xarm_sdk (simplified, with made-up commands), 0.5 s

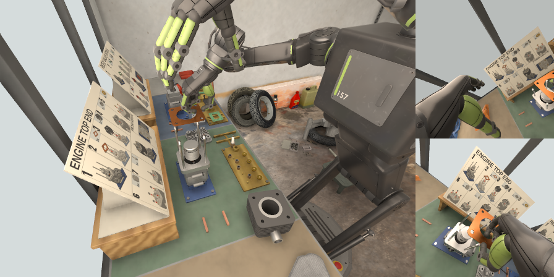R 497 -181 294, 0 0 -100, 100 0 0, 6, tips 18 31 107, 18 60 109, 6 45 63, -10 43 56, -22 42 51. L 529 26 507, 0 0 -100, -100 0 0, 96, tips 15 12 123, 21 -106 124, 4 -106 125, -13 -107 122, -28 -104 102. Base. Camera 610 320 623, -20 -73 -65, -95 30 -4
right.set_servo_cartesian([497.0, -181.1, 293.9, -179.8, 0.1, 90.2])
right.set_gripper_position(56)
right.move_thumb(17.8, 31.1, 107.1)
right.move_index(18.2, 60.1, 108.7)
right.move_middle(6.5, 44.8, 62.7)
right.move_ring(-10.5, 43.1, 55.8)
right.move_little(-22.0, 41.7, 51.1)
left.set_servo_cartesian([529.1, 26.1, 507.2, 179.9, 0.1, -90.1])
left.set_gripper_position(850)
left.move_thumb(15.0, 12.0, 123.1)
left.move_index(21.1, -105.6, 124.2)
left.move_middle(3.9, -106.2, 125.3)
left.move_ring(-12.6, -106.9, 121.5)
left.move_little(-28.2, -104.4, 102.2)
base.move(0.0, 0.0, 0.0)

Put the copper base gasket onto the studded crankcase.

right.set_servo_cartesian([500.3, -157.5, 263.3, -180.0, -0.6, 91.1])
right.set_gripper_position(0)
right.move_thumb(17.9, 39.0, 102.1)
right.move_index(20.0, 50.1, 103.0)
right.move_middle(6.5, 44.8, 62.6)
right.move_ring(-10.2, 42.6, 55.9)
right.move_little(-21.3, 40.8, 52.0)
left.set_servo_cartesian([529.4, 26.5, 507.1, 179.9, 0.1, -90.1])
base.move(0.1, 0.0, 0.0)
